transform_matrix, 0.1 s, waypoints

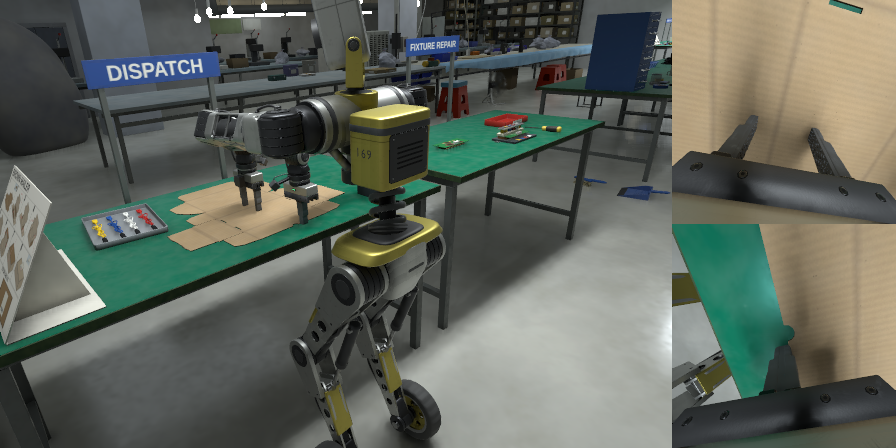R 290 -8 13, -4 0 -100, 100 3 -4, 0. L 528 29 15, 0 0 -100, -100 -3 0, 70. Base. Camera -732 777 552, 68 -61 -40, -68 -73 -4
right matrix: -0.027 0.999 -0.037 0.290 1.000 0.026 -0.004 -0.008 -0.003 -0.037 -0.999 0.013; gripper: 0.000
left matrix: 0.031 -1.000 0.000 0.528 -1.000 -0.031 -0.003 0.029 0.003 0.000 -1.000 0.015; gripper: 0.070
base: 0.000 0.000 0.000

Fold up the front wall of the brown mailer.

right matrix: -0.020 0.999 -0.030 0.308 1.000 0.020 -0.001 -0.007 -0.001 -0.030 -1.000 0.046
left matrix: 0.037 -0.999 0.002 0.528 -0.999 -0.037 -0.003 0.029 0.003 -0.002 -1.000 0.004
